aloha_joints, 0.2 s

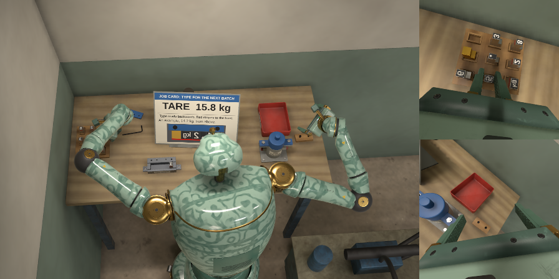R joints 117 127 -71 135 -100 83 -57, 352 -471 196, 71 9 -70, 51 -75 42, 110. L joints 126 45 -124 94 -139 109 90, 584 397 47, 11 55 -83, 98 -20 0, 23. Torso joints 209. Base. Camera -527 264 1841, 47 -16 -87, -28 -96 2
[2.195, 0.782, -2.172, 1.634, -2.430, 1.898, 1.574, 0.21, 2.046, 2.209, -1.245, 2.349, -1.750, 1.448, -1.003, 1.00, 0.209, 0.000, 0.000, 0.000]

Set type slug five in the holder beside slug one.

[2.194, 0.785, -2.167, 1.634, -2.427, 1.895, 1.574, 0.08, 2.046, 2.209, -1.245, 2.349, -1.750, 1.448, -1.003, 1.00, 0.209, 0.000, 0.000, 0.000]
